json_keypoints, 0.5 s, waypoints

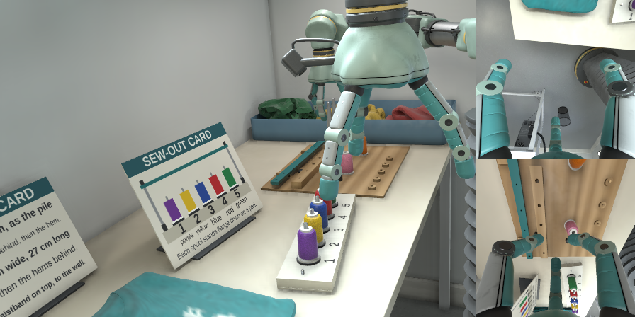R 361 -561 178, 0 1 -100, -45 89 1, 46, tips 0 -31 147, 27 15 146, -27 15 147. L 554 318 322, 0 0 -100, 0 -100 0, 142, tips 0 82 147, 71 -41 147, -71 -41 147. Camera 753 822 506, -9 -95 -29, -99 12 -11
{"right": {"points": [360.6, -562.0, 297.8, 375.6, -590.1, 177.6, 346.2, -531.6, 178.1], "thumb": [0.0, -30.8, 146.6], "index": [26.6, 15.4, 146.5], "middle": [-26.6, 15.5, 146.5]}, "left": {"points": [554.0, 318.0, 441.5, 553.9, 236.9, 321.6, 553.7, 399.0, 321.5], "thumb": [0.0, 82.0, 146.6], "index": [71.1, -41.0, 146.5], "middle": [-71.1, -41.1, 146.5]}}

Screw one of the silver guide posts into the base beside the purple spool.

{"right": {"points": [306.8, -729.1, 317.7, 331.2, -750.9, 197.7, 282.6, -706.6, 197.7], "thumb": [0.0, -30.5, 146.7], "index": [26.1, 14.8, 146.4], "middle": [-26.9, 15.3, 146.5]}, "left": {"points": [554.3, 317.7, 441.5, 554.2, 236.6, 321.5, 553.8, 398.7, 321.4]}}
